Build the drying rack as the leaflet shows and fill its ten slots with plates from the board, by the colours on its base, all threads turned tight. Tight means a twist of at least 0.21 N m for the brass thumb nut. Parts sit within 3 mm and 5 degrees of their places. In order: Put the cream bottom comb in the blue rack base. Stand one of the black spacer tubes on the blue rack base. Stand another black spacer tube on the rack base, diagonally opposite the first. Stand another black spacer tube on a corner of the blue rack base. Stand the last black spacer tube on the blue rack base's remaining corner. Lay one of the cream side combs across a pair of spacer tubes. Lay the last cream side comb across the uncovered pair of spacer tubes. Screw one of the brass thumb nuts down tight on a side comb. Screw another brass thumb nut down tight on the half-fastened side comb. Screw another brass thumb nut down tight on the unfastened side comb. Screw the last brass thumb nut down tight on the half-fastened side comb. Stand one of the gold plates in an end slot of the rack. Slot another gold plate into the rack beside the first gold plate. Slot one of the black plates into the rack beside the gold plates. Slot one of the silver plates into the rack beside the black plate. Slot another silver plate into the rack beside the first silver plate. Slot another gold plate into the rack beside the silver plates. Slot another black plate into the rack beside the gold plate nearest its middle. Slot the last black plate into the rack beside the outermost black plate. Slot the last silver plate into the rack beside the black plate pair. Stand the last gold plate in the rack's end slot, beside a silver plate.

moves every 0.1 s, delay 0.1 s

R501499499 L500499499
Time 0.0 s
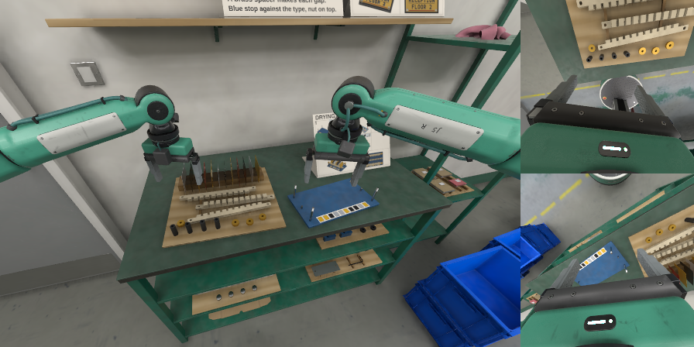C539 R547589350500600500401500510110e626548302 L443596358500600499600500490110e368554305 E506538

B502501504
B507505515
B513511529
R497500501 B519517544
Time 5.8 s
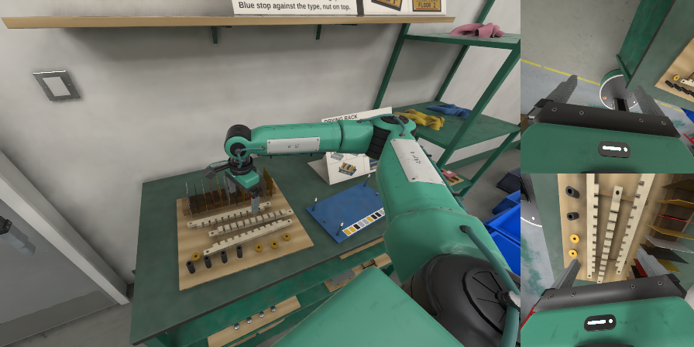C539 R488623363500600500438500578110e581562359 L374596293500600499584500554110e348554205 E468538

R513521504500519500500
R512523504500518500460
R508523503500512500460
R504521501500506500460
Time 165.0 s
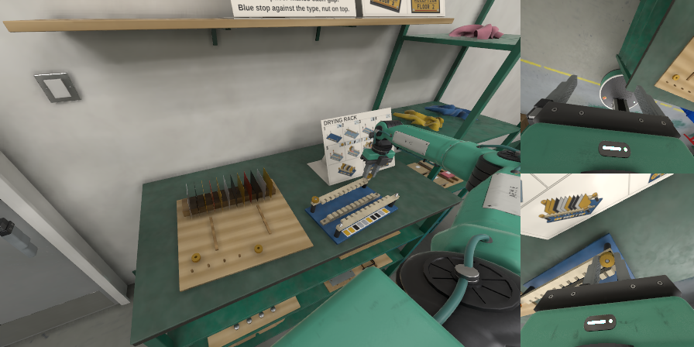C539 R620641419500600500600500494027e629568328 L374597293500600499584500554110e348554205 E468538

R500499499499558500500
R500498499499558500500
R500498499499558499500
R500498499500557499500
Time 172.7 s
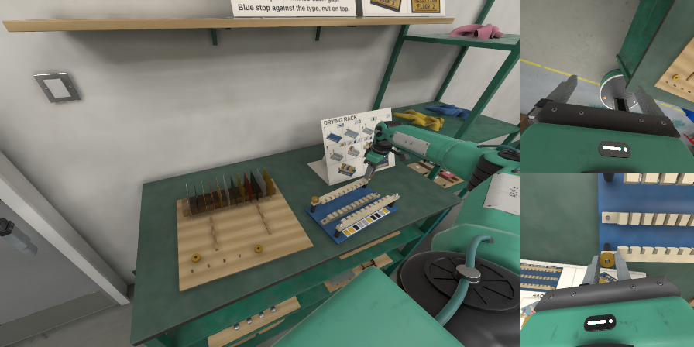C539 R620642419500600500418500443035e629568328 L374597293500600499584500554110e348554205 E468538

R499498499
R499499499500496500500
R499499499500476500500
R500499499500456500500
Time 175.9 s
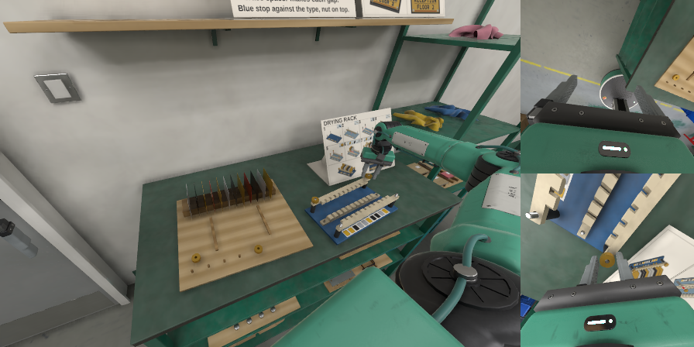C539 R620642419500600499404501528034e629568328 L374597293500600499584500554110e348554205 E468538

hold
hold
hold
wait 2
R500498499500522500500
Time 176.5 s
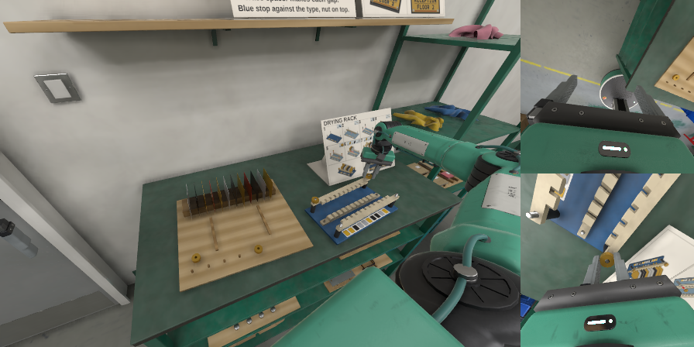C539 R620642419500600499404501528025e629568328 L374597293500600499584500554110e348554205 E468538

R500498499500544500500
R500499499500555500500
R500499499500555500500
R500498499500556500500
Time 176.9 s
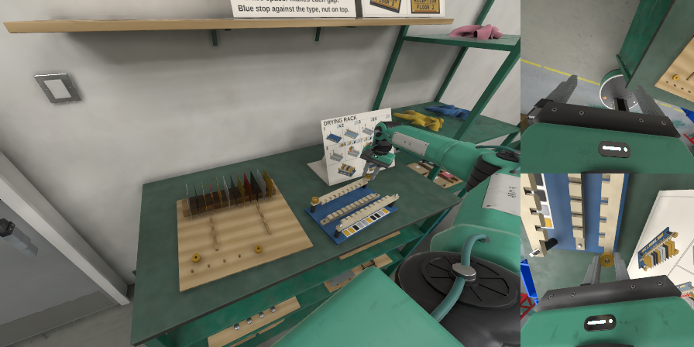C539 R620642419500600499444501583025e629569328 L374597293500600499584500554110e348554205 E468538

R500498499500556499500
R500498499500555499500
R500498499499555500500
R500498499499555500500
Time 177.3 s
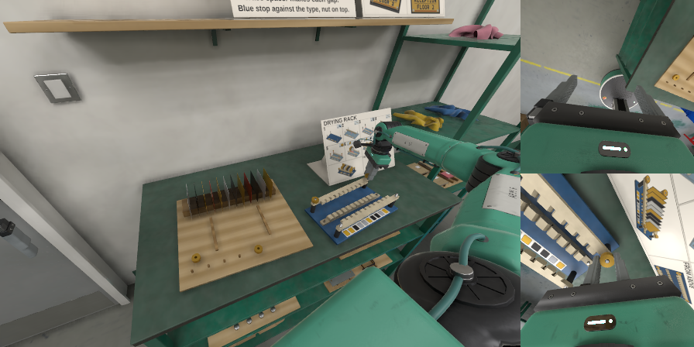C539 R620642419500600499520501598025e629569328 L374597293500600499584500554110e348554205 E468538

R500499498499556499500
R500499498500556499500
R500499498500556500500
R500499499499555500500
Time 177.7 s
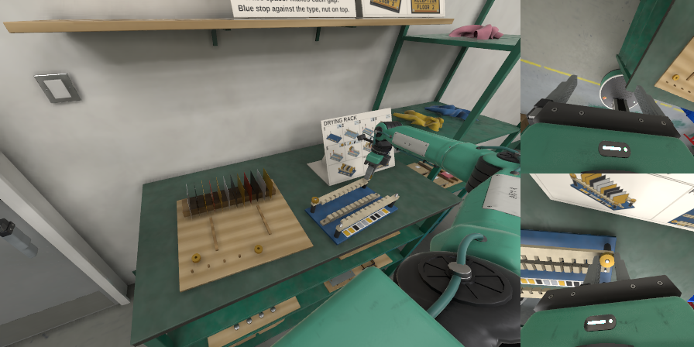C539 R620642419500600500579500562025e629569328 L374597293500600499584500554110e348554205 E468538

R500499499499555500500
R500499499499555500500
R500498498500556500500
R500498498500555500500
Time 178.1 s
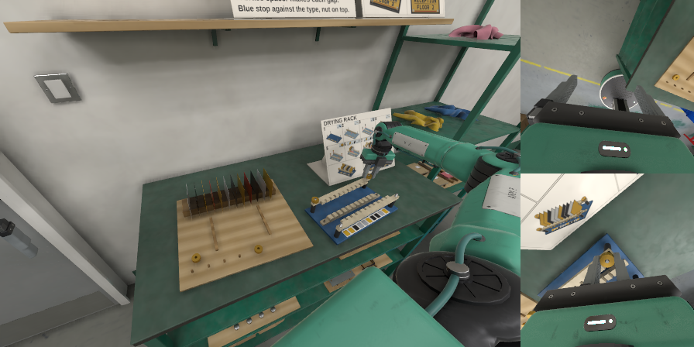C539 R620642419500600500597500477025e629569328 L374597293500600499584500554110e348554205 E468538

R500499498499555500500e498499504
R500499498499556500500
R500499499499555499500
R500499499499556499500
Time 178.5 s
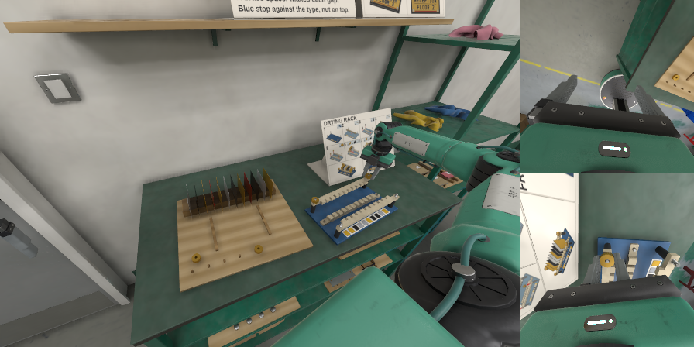C539 R620643419500600500552500415025e629569328 L374598293500600499584500554110e348554205 E468538

R500499499499552500500
R500498498500534500500
hold
hold
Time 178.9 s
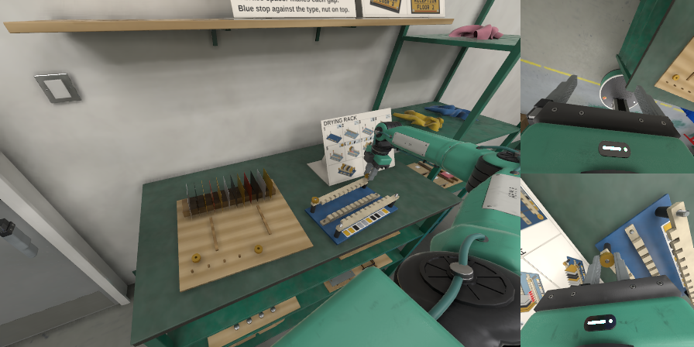C539 R620643419500600500505500400025e629569328 L374598293500600499584500554110e348554205 E468538

hold
R499498499499521500500
R499498499499539500500
R500498499500531499500
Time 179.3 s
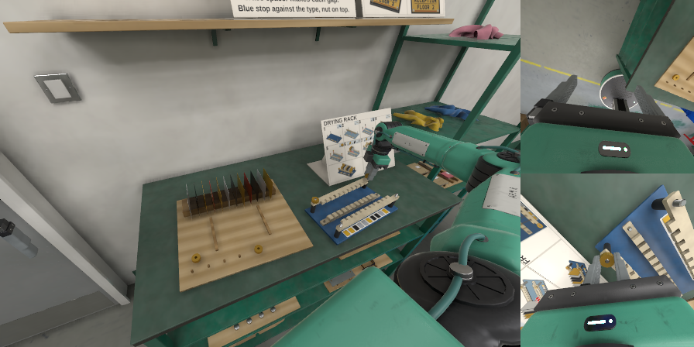C539 R620643419500600500478500402025e629569328 L374597293500600499584500554110e348554205 E468538

R500498498500513499500
hold
R500498499500501500500
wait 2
R500498499500514500500
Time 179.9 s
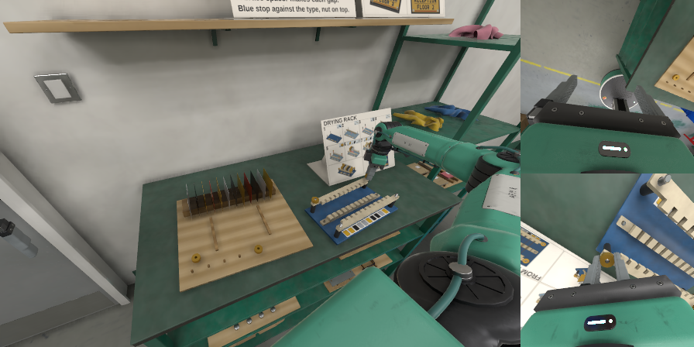C539 R620643419500600500468500405025e629569328 L374598293500600499584500554110e348554205 E468538

R500498499500525500500
R500498499500521500500
hold
R499498499
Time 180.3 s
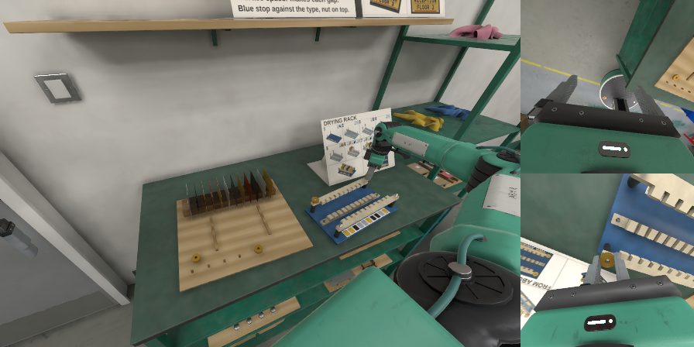C539 R620643419500600499447500415026e629569328 L374598293500600499584500554110e348554205 E468538

hold
R499498499500501500511
hold
hold
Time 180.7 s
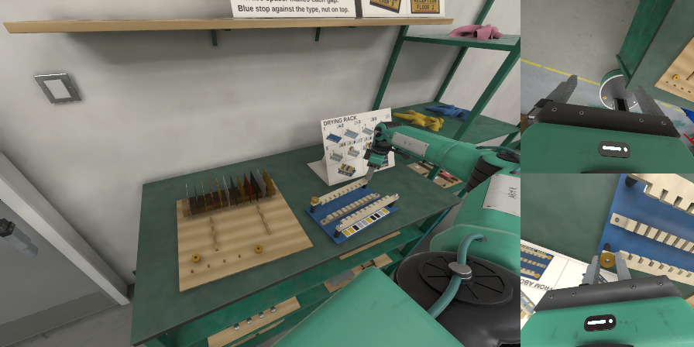C539 R620642419500600499446500416036e629569328 L374598293500600499584500554110e348554205 E468538

R500499498500501500500
hold
hold
hold
R499486498e501504499 Le500506501
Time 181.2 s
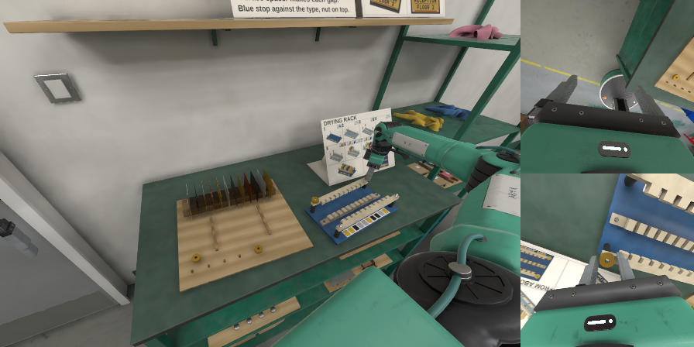C539 R620643419500600499445499416036e629569328 L374598293500600499584500554110e348554205 E468538

R496474496500498500500
R484472488500491500500
R471479480500484500506
R465488476500481500500
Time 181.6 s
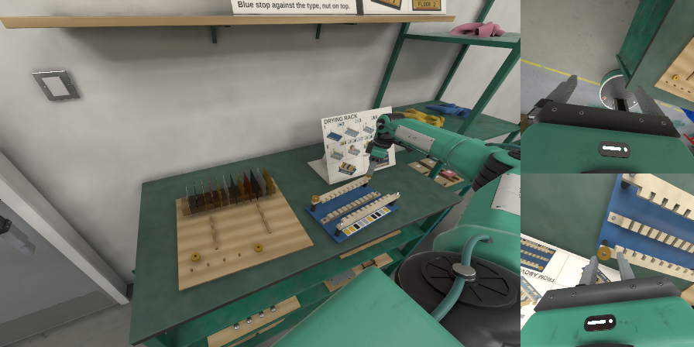C539 R615632416500600499453499412036e632565324 L374596293500600499584500554110e348554205 E468538

R464494475500481500500
R463498475500480500500
R464499475500480501500
R463499475500480501500
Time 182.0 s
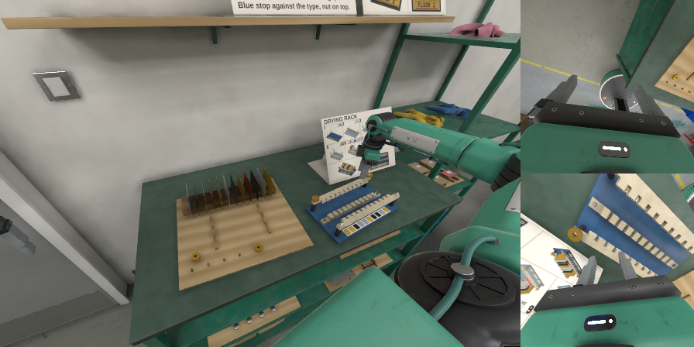C539 R601630407501600500479500402042e635563320 L374596293500600499584500554110e348554205 E468538

R464499475500481500500
R464500475500481500500
R464500475499480501500
R464500475499480501500
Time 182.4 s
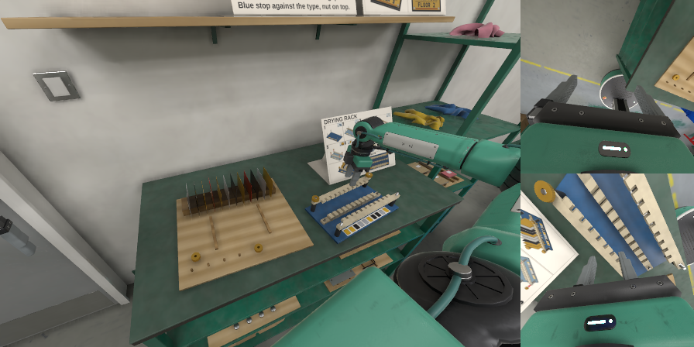C539 R586631397501600500507500400042e636562319 L374596293500600499584500554110e348554206 E468538

R464500475500481500500
R464500475500481500500
R464500475500480500500
R464501475500480501500
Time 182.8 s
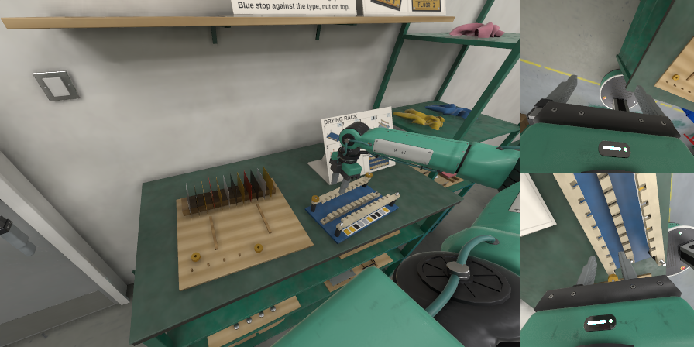C539 R571631387500600500535500406042e635563321 L374596293500600499584500554110e348554206 E468538

R464501475500480501500
R464501476500481500500
R464500476500481500500
R463500475500481500500
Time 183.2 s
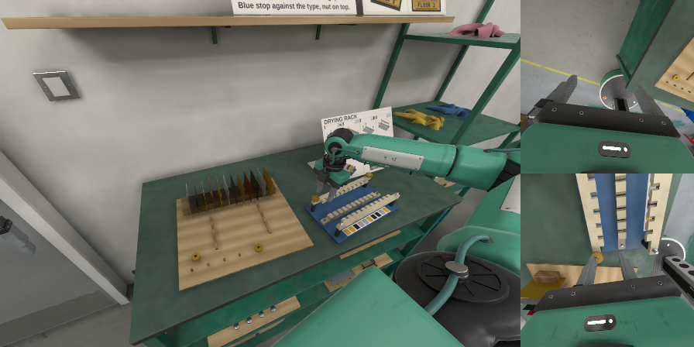C539 R556632377500600500560500420042e632567325 L374596293500600499584500554110e348554206 E468538

R464500475500480500500
R464500475500480500500e485510518
R465500476500480500500e483508519
R465500476500481500500
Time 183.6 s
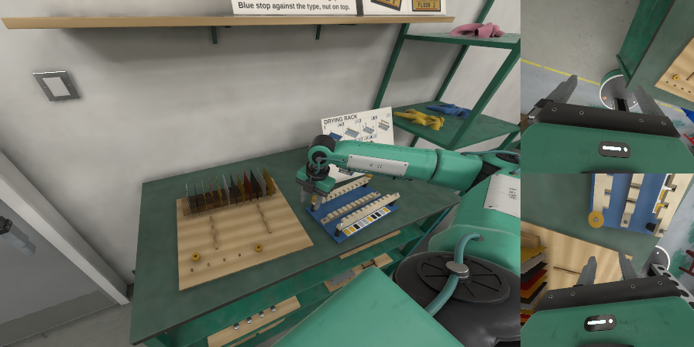C539 R543632368500600500578500437042e628570330 L374596293500600499584500554110e348554205 E468538

R464501476500481501500
R464501476500481501500
R464501475500480500500
R464502475500480500500
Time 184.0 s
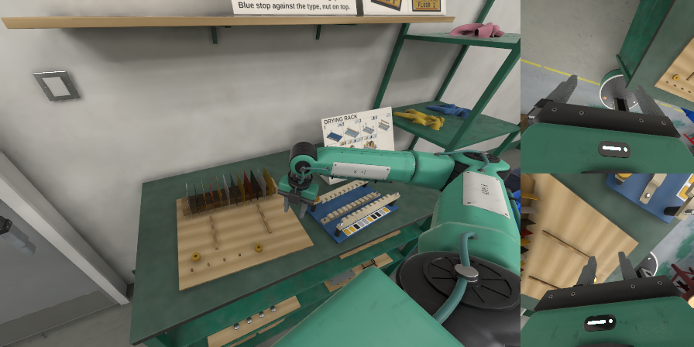C539 R526633357500600500593500464042e616576340 L374596293500600499584500554110e348554205 E468538

R465504476500481500500
R465506476500481500500
R465510476500481500500
R466518477500481500500e464518517
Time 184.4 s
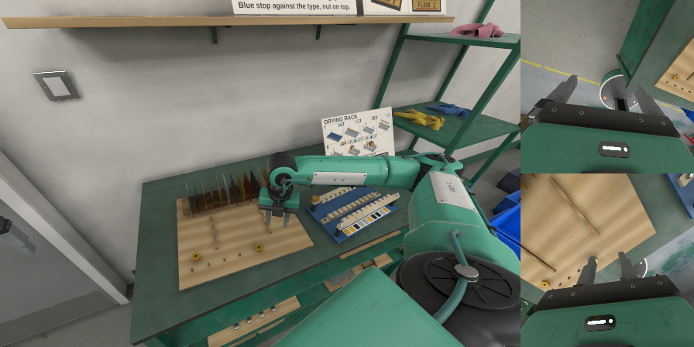C539 R511635347500600500600500492042e602583348 L374596293500600499584500554110e348554205 E468538

R469525479500483501500e467517513
R480527486500489501500
R493524494
R500515498
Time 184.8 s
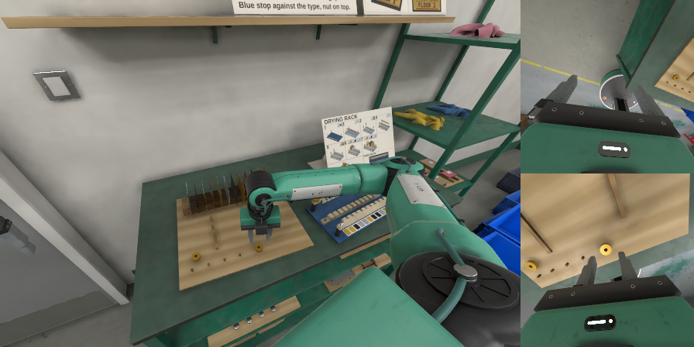C539 R501645340500600500599500512042e593589351 L375596293500600499584500554110e348554205 E468538

hold
R501500500500500500500
R500499500
hold
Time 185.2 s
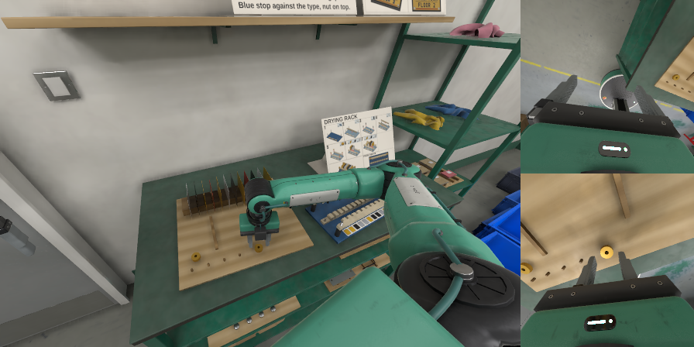C539 R501648340500600500599500512042e593590351 L374596293500600499584500554110e348554205 E468538

hold
R501499499
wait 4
R501500499
R502500500
hold
